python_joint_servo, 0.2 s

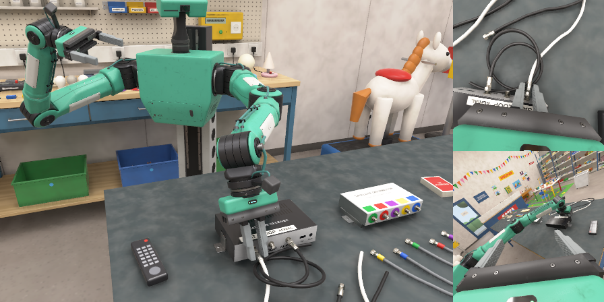R joints 74 26 -33 101 -72 66 1, 564 -13 378, 4 98 -19, 95 -10 -31, 110. L joints 91 28 -89 30 72 -75 39, 868 479 39, 29 27 -92, 58 -81 -6, 17. Torso joints 508. Camera 1405 548 492, -89 -23 -40, -25 97 1
right.servo_j([1.294, 0.457, -0.568, 1.761, -1.265, 1.149, 0.025])
right.gripper.move(0.110)
left.servo_j([1.590, 0.485, -1.554, 0.532, 1.256, -1.315, 0.687])
left.gripper.move(0.017)
torso.move(0.508)

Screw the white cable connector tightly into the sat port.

right.servo_j([1.294, 0.457, -0.568, 1.762, -1.265, 1.148, 0.026])
left.servo_j([1.593, 0.355, -1.650, 0.388, 1.139, -1.371, 0.643])
left.gripper.move(0.008)
